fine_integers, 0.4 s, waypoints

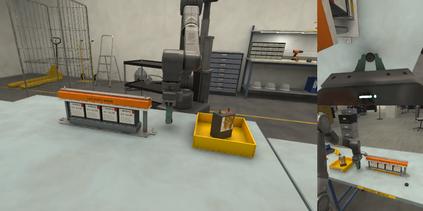R 499 204 37, 0 0 -100, -87 -49 0, 26. Base. Camera 1039 566 321, -75 -58 -33, -62 78 3
49912,20353,3689,27105,-15879,1,2637,0,0,0

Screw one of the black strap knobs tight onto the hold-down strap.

50831,19990,13180,30498,-7586,18,0,-1,2,0
